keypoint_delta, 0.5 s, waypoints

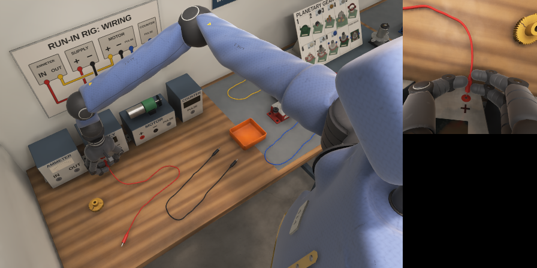R -398 1104 714, -4 100 5, -78 0 -62, 4, tips 0 -15 159, 15 12 160, -15 12 160. Base. Camera 1142, -2 79 62, 100 3 0

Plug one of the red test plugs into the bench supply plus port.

R494499509497501497504501503t500502498i500498499m500498499 B500500500
